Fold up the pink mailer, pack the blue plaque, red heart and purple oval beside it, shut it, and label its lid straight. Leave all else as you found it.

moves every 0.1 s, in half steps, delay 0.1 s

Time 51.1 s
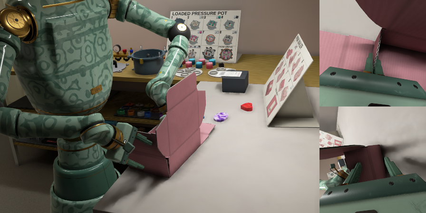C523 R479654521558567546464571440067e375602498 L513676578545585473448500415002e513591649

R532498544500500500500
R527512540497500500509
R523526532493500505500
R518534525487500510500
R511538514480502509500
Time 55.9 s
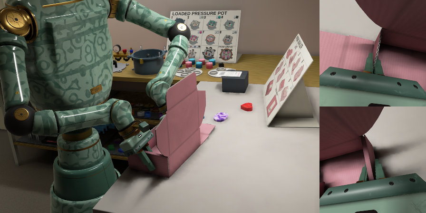C523 R484672530548586483450511414015e391614511 L513676578545585473448500415002e513591649

R503496497503500497494
hold
hold
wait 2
R503500497493500505510
R504504498481500510508
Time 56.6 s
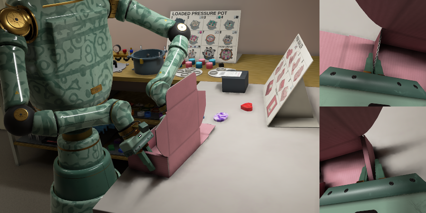C523 R484671530548586482449510415014e391614511 L513676578544585473448500415002e513591649

R504504498477500512500
R504502501479500514500
R503502500488500508500
hold
R504502501500500500477
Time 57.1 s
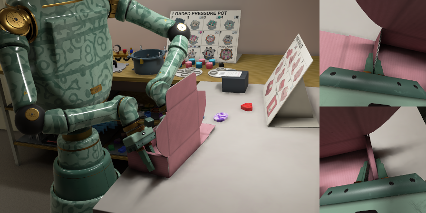C523 R484672530540586468449491414023e397616515 L513676578545585473448500415002e513591649

hold
hold
hold
R505508504497502503500
R505508504503504500500
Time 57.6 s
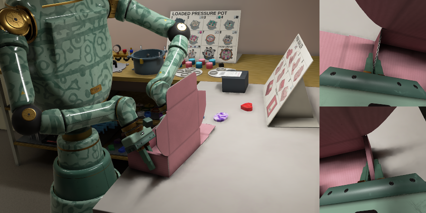C523 R483671529542586471450495413010e396615514 L513676578544585472448500415002e513591649

R506508502508504496500
R504506501512502494500
R504502501511502493500
R504504501505502497500
R506504502504502498500
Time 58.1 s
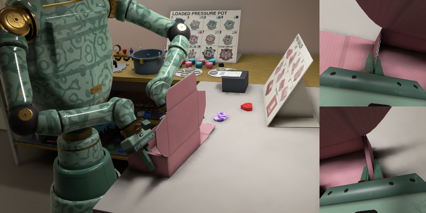C523 R483671530544586476449502414009e394615513 L513676578545585473448500415002e513591649

Re504496495
hold
hold
R503510500500502500509
R503516497496502502500
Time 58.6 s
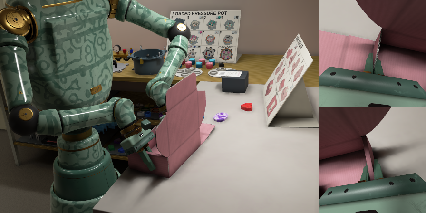C523 R483671530544586475449502414009e394614512 L513676578545585473448500415002e513591649

R498522493489500507500
R496524489487500510510
R493526487484502510504
R499514486483502505500
R499518486
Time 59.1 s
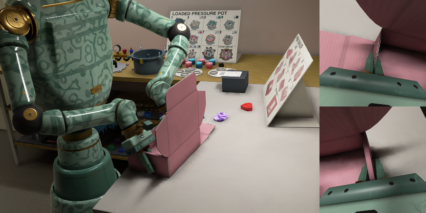C523 R483674529540586468450492414017e396616514 L513676578545585473448500415002e513591649

R499522486491502498500 L502526501500502503512
R499526486 L502520501
R499528486491504498512 L503512503
R497528485488504498500 L503490503496500505500
R497526487490502497500 L503464500491502511500
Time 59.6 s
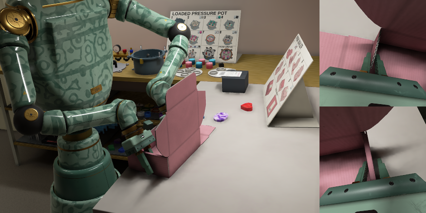C523 R483674529540585466450489414028e396616515 L512676578543586472447499415014e513591649

R499526489489502494500 L505430494485504519500e527450543
R499526489491500492500 L506412499480504525500e532436559
R499526492494500492500 L514422527479504526500
R498524493496500489500 L526446557479506526486
R503518500507500482500 L535472575480506528500
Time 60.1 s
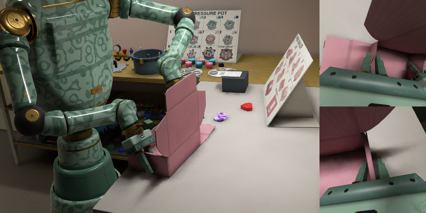C523 R483674528540584463450486414028e396617515 L514659580527587459447478418014e519579664

R506510508518502478488 L541490580480504528500
R503508505511502483500 L544498572480504525500e485460585
R502508501502500488500 L541500564482504522500
R498508499498500493484 L538500554485504519500
L536500545487502516500e493480525
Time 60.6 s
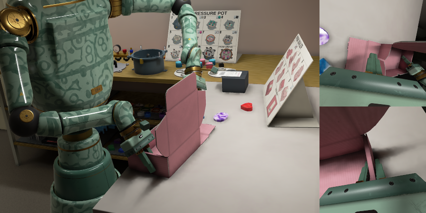C523 R484673530548583471449500414011e393616513 L525655602502581442454449427000e517568690

L532500536490502512500
R498510496495502496500 L525502536490502512500
L522500536490502512500
L522500533490502512500
L520500529491502511500
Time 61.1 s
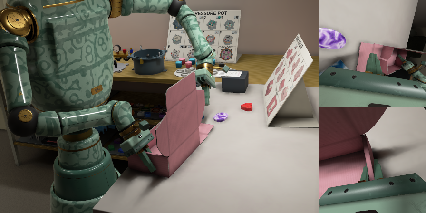C523 R484673530549583473450501414009e393616513 L533655612493575434460437433000e512570700

L513500519493502505500
hold
L500500500
hold
hold
Le495512503
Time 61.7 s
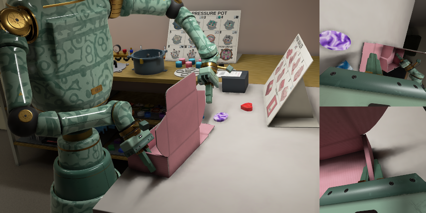C523 R484673530549583472450501414009e393616513 L535655616489572431462433436000e509573703

Le488522508
Le488524508
Le488524508
Le487524507
L500500500e487524507
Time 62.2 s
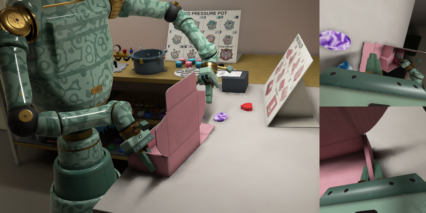C523 R484673530549583472449501414009e393616513 L535655616489572431461433436000e507578705

L499500502500500503500e485526506
Le488522506
L500500500500500500500
hold
hold
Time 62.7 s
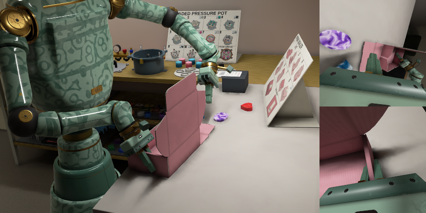C523 R484673530549583472449500414009e393616513 L535655616489572431462433436000e504583706

hold
R498510496508502491500
R497510495518502484500e472488480
R498512493524502481500
R497512495525500482500 L497502497
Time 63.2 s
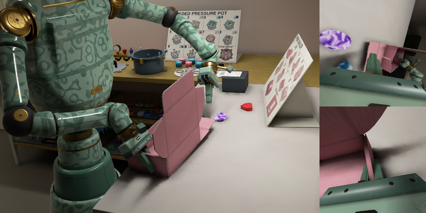C523 R483673529553582480449512415009e390614511 L535655616489572431462433436000e504583706

R497512495525500482500 L485504493500498500500
R498512496522500482500 L471504484500496500500
R498510496512502489500 L463510460500496500500
R500510497501502496500 L459516436500498500510
R502510501485500506500 L467504439
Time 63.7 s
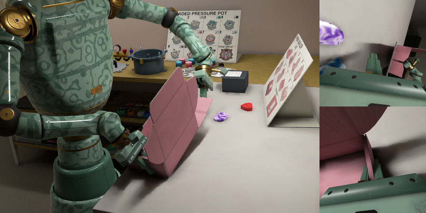C523 R483673528562578495451534419009e383611506 L528657609490572431463433436000e504584706

R502510504471500513500 L477488455499500502525
R503512505467500515500 L481486464497500503500
R505510507467500515500 L479488462496500502524
R503510505473500511500 L477490458496500502500
R505510504481500508500 L476492457495500503524
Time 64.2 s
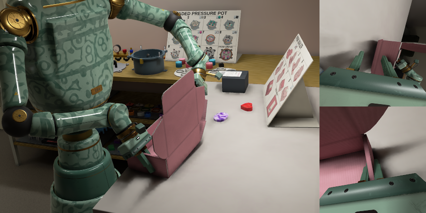C523 R483673529551582476448507415009e389614511 L522655597489570429464431437052e506587699

R503510503489500501500 L475500454495500503500
L472506452495500503492
L472500449
L472492449
L475496451501500498506
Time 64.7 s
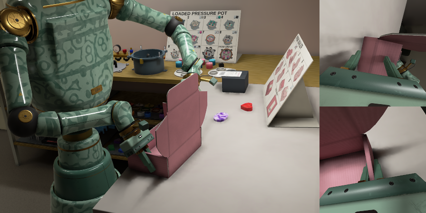C523 R484673529548583471449500414009e392616513 L514654584488567427466428440067e508592692

R500510500497500497500 L476512460504500498513
L481526466509500495500
L485534475515498491500
L491536485517496485500
L495536493518494481493
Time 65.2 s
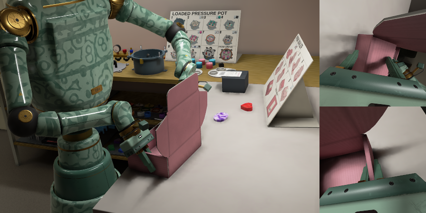C523 R484673529549583471449500414009e392616513 L509659575492573432463435434080e509597682

L497530500520492478500
L499526502523494475487
L500526503526494475500
L500526503526494475477
L501526506526496475500
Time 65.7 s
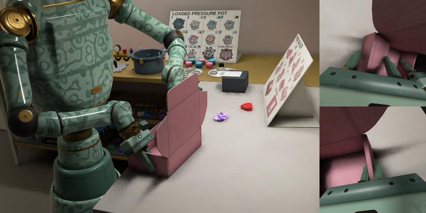C523 R484673529549582471449500414009e392616513 L508666574513584448455458421058e506603674

L502526507526498475488
L502524510526498475500
L504522511525498476487
L506518512522498476500
L506516512520500478500e491510467
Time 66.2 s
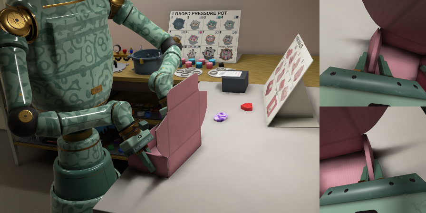C523 R484673529549582471449500414009e392616513 L509671576536588467451488414033e503608664

L505510509526500480500
L503502505529500483467
L502502507523500490500
L505506509515498494500
L507512511508496499500
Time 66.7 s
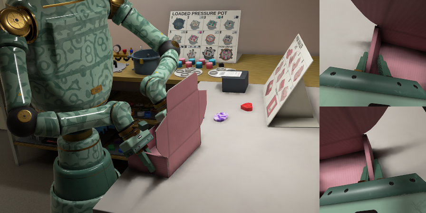C523 R484673529549582472449502414009e392616513 L509671577547586479449507414029e501610656

L510512510503496503500
L508510509499496504500
L506508508498496506500
L506506508497496507500
L506506505494498508500
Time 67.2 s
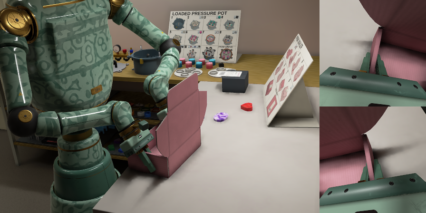C523 R484673529549582471449500414009e392616513 L510672578542586471450496414015e502609661

L505506504500498503500
L503506503508498499500
hold
L504506501504498501500
hold
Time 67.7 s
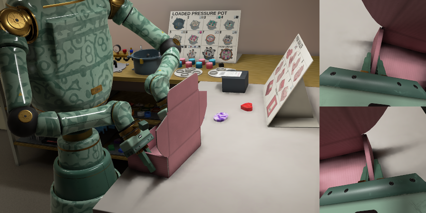C523 R484673529549582471449500414009e392616513 L510672578542586471450496414011e502609663

hold
L503508500507498498510e501498483
L501508498515498494500
L501506498516498493500
L500502500512498494479
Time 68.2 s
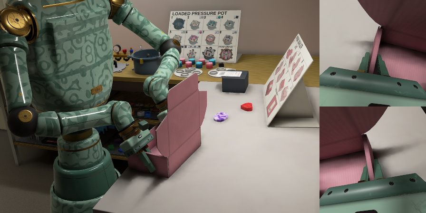C523 R484673529549582471449500414009e392616513 L510673578545586478450504413021e502609659

hold
L500502500502498501500
L500506497497496503500
L501506498492496506500
L502504501489496507500
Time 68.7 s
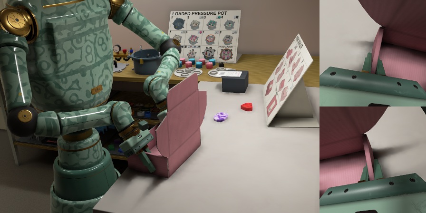C523 R484673529549582471449500414009e392616513 L510673578543586475449500414009e502609660

L502502501489496507500
L502502501493498505500
R500510500498500499510 L501502498497498503509
R500512500500498503506e503496497 L501508498502498501500
R497514500501498506500e505494497 L500512500503498500500
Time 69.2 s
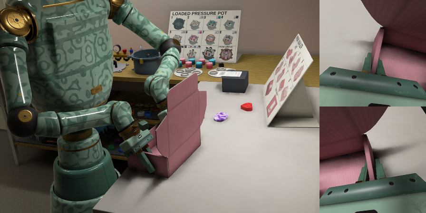C523 R483673529549583472450500414019e392616513 L510673578543586474450498413010e502609661

R495514496493498505500 L502518504509500495500
R495512491487500507500 L505520509513500493510
R493512489485500506500 L508522512515498491504
R495514491486500504500 L508514509512498489500
R495518491489500504500 L508518509509498489500
